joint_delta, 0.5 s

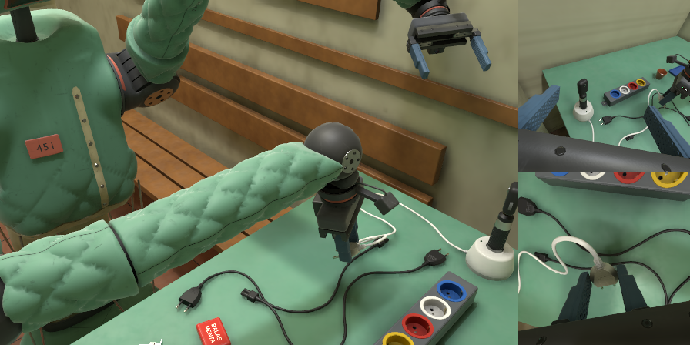R joints 93 5 -85 91 -93 82 60, 717 285 117, 10 22 -97, 44 -89 -15, 34. L joints 140 -2 112 110 98 99 -133, 660 614 352, 77 -46 -44, -55 -83 -10, 110. Torso joints 499. Camera 1105 -238 692, -65 53 -55, 63 78 0

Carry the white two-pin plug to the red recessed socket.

R493536497519348360418490
